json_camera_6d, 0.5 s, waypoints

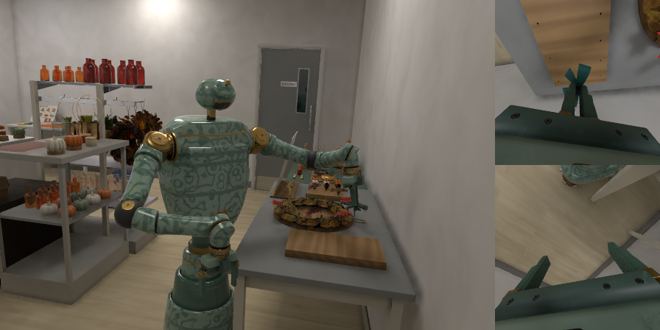R -95 403 1184, -4 98 22, 79 -10 60, 110. L 451 158 1509, 13 99 10, 56 -16 81, 9. Base. Camera 683, 4 -98 -22
{"right": {"position": [-0.095, 0.403, 1.184], "rotation": [-0.607, -0.196, 0.770, 0.793, -0.098, 0.601], "gripper": 0.110}, "left": {"position": [0.451, 0.158, 1.509], "rotation": [-0.817, 0.052, 0.574, 0.560, -0.160, 0.813], "gripper": 0.009}, "base": [0.000, 0.000, 0.000]}

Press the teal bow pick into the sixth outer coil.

{"right": {"position": [-0.095, 0.402, 1.184], "rotation": [-0.607, -0.196, 0.770, 0.793, -0.098, 0.601], "gripper": 0.110}, "left": {"position": [0.421, 0.146, 1.558], "rotation": [-0.728, 0.030, 0.684, 0.676, -0.133, 0.725], "gripper": 0.008}, "base": [0.000, 0.000, 0.000]}
